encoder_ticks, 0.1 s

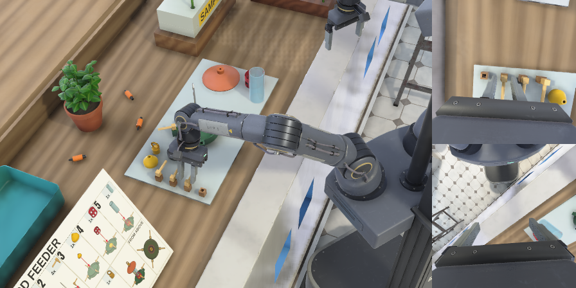R joints -50 24 -8 73 -11 96 43, 377 7 1268, 0 0 -100, 0 100 0, 110. L joints 82 26 50 80 -54 75 -78, 310 636 1056, -16 22 -96, 81 58 0, 30. Torso joints 581. Base. Camera -742 1033 2536, 58 -28 -77, -50 -87 -6
1474,2325,1957,2884,1919,3142,2537,110,2976,2346,2615,2963,1433,2900,1162,30,581,0,0,2048

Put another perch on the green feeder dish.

1474,2325,1957,2884,1919,3142,2537,110,2973,2360,2604,2975,1421,2879,1175,30,581,0,0,2048
